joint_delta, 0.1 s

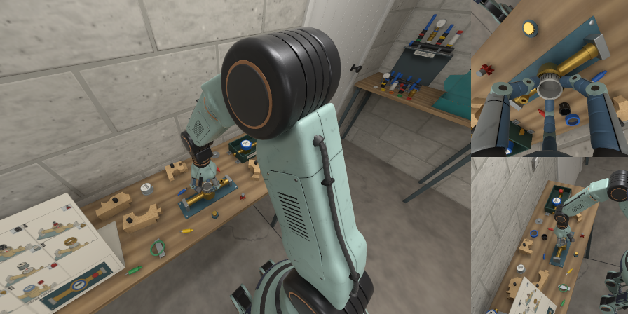R joints -4 17 115 -1 39 -18, 419 33 77, 1 0 -100, 92 39 1, 38, tips 0 -26 146, 23 14 146, -24 14 146. Torso joints 266. Base. Camera 38 164 655, 56 -40 -73, -58 -81 0

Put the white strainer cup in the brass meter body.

R500500500500500500505t500497500i503502500m497502500 B500500500
